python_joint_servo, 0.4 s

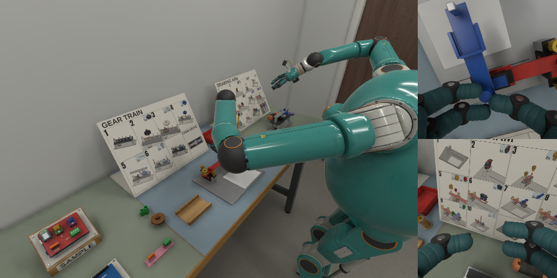R joints 91 98 -78 128 -117 38 -41, 527 -267 236, 72 27 -63, 36 -93 1, 30, tips 0 -24 129, 12 23 131, -12 23 131. L joints 69 59 -48 102 -101 99 123, 475 229 84, -1 0 -100, 36 93 0, 1, tips 0 10 129, 12 -13 131, -12 -3 128. Torso joints 465. Base. Camera 38 826 589, 57 -65 -51, -76 -65 -2
right.servo_j([1.595, 1.713, -1.358, 2.227, -2.035, 0.670, -0.720])
right.gripper.move(0.030)
right.move_thumb(0.000, -0.024, 0.129)
right.move_index(0.012, 0.023, 0.131)
right.move_middle(-0.012, 0.023, 0.131)
left.servo_j([1.198, 1.023, -0.829, 1.786, -1.763, 1.727, 2.138])
left.gripper.move(0.001)
left.move_thumb(0.000, 0.010, 0.129)
left.move_index(0.012, -0.013, 0.131)
left.move_middle(-0.012, -0.003, 0.128)
torso.move(0.465)
base.move(0.000, 0.000, 0.000)

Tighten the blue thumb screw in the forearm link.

right.servo_j([1.596, 1.715, -1.358, 2.229, -2.036, 0.671, -0.719])
right.move_thumb(0.000, -0.025, 0.130)
right.move_middle(-0.012, 0.023, 0.130)
left.servo_j([1.225, 1.048, -0.878, 1.809, -1.734, 1.692, 1.268])
left.gripper.move(0.000)
left.move_thumb(0.000, 0.002, 0.124)
left.move_index(0.012, -0.002, 0.125)
left.move_middle(-0.012, 0.000, 0.126)
